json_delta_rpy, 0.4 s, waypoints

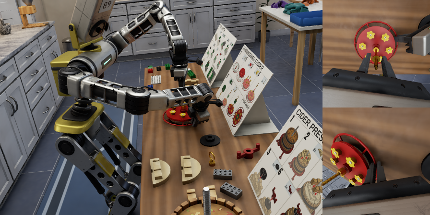R 486 -21 802, -28 38 -88, 52 -71 -47, 6. L 427 61 919, 0 0 -100, 4 -100 0, 32. Base. Camera 688 -1250 1506, -24 86 -44, 97 22 -10

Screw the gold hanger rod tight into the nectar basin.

{"right": {"position": {"x": 0.0, "y": 0.0, "z": 0.3}, "grip": 0.00}, "left": {"position": {"x": 0.0, "y": 0.1, "z": -0.2}, "rotation": {"roll": -0.1, "pitch": 0.0, "yaw": 1.4}, "grip": 0.00}}
